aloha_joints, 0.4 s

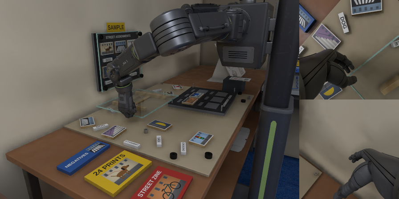R joints 125 65 -118 109 79 -63 46, 543 -299 294, 0 0 -100, 100 0 0, 81, tips 13 -11 103, 20 89 104, 5 90 105, -8 34 56, -18 32 51. L joints 92 84 -117 107 98 -60 108, 395 348 65, 0 -79 -62, 0 -62 79, 15, tips 13 -25 104, 20 -54 105, 5 -53 105, -8 -34 56, -18 -33 50. Torso joints 725. Base. Camera -119 1017 394, 51 -80 -32, -85 -53 -2
[1.600, 1.465, -2.041, 1.876, 1.704, -1.052, 1.882, 0.19, 0.013, -0.025, 0.104, 0.020, -0.054, 0.105, 0.005, -0.053, 0.105, -0.008, -0.034, 0.056, -0.018, -0.033, 0.050, 2.190, 1.134, -2.056, 1.895, 1.382, -1.096, 0.810, 1.00, 0.013, -0.011, 0.103, 0.020, 0.089, 0.104, 0.005, 0.090, 0.105, -0.008, 0.034, 0.056, -0.018, 0.032, 0.051, 0.725, 0.000, 0.000, 0.000]

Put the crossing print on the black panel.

[1.656, 1.341, -2.023, 1.779, 1.563, -1.192, 1.842, 0.62, 0.013, -0.005, 0.105, 0.020, -0.073, 0.105, 0.005, -0.073, 0.105, -0.008, -0.034, 0.056, -0.017, -0.033, 0.050, 2.188, 1.134, -2.057, 1.895, 1.381, -1.094, 0.811, 1.00, 0.013, -0.010, 0.103, 0.020, 0.089, 0.104, 0.005, 0.090, 0.105, -0.009, 0.034, 0.056, -0.017, 0.032, 0.051, 0.726, 0.000, 0.000, 0.000]
